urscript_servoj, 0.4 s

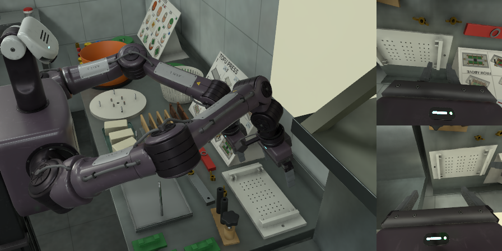R joints 122 30 -120 70 -73 20 130, 658 -241 242, 29 0 -96, 0 100 0, 110. L joints 104 -3 -117 54 -65 13 150, 659 -3 112, 29 0 -96, 1 100 0, 35. Torso joints 722. Base. Camera 127 -958 1008, 28 77 -58, 93 -36 -2
servoj([2.1262, 0.5177, -2.0972, 1.2184, -1.2687, 0.3423, 2.2693]) # right
rq_move(0) # right
servoj([1.8126, -0.0461, -2.0473, 0.9404, -1.1406, 0.2227, 2.6157]) # left
rq_move(174) # left
set_torso([0.722])
set_base([0.000, 0.000, 0.0000])

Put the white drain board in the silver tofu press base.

servoj([2.0161, 0.5633, -2.0855, 1.2802, -1.1815, 0.2399, 2.3076]) # right
rq_move(93) # right
servoj([1.7360, -0.0465, -2.0593, 0.9301, -1.0937, 0.1671, 2.6166]) # left
set_base([0.000, 0.000, 0.0001])
